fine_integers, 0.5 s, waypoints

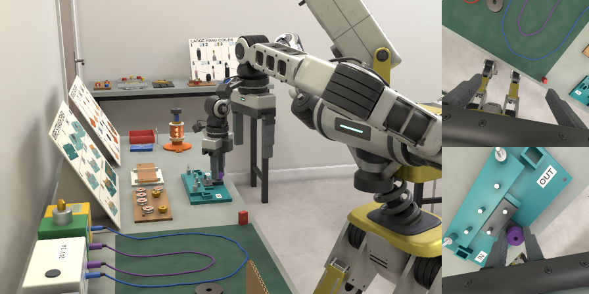R 198 -485 866, 0 0 -100, -84 -54 0, 27. L 335 -66 1077, 0 0 -100, 0 -100 0, 110. Base. Camera 956 932 1413, -46 -84 -28, -88 48 -1
19806,-48531,86553,27575,-15017,23,2685,33491,-6645,107729,31413,9,7,11000,0,0,0

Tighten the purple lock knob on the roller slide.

19833,-48500,86361,14615,-27779,6,0,33510,-6656,107726,31414,7,11,11000,13,0,1
